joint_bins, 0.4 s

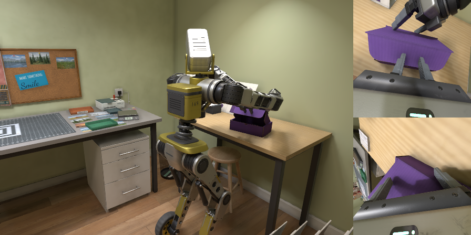R joints 76 14 -73 47 109 -83 -12, 553 -25 94, -20 59 -79, 58 -58 -58, 110. L joints 103 -7 -105 103 60 -94 121, 422 -77 152, 70 12 -71, 16 -99 0, 34. Torso joints 356. Base. Camera -828 -871 531, 61 74 -29, 78 -63 1

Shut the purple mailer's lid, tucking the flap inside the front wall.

128 124 128 123 127 123 119 255 119 127 119 123 118 134 130 79 128 128 128 128
